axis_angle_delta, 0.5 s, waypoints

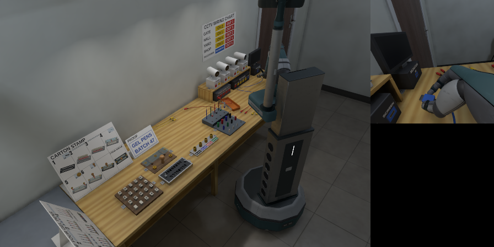R 741 -258 70, 74 27 -61, 34 -94 0, 7, tips 15 31 124, 16 60 125, 6 46 62. Base. Camera -1246 1004 1243, 78 -21 -59, -30 -95 -6

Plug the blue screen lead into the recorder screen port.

position: 0.6 2.7 -2.5; rotation: -0.23 0.73 0.65 5.7; gripper: 0.0; thumb: 0.2 1.6 -0.5; index: 0.2 -1.6 -0.6; middle: 0.1 0.0 0.0
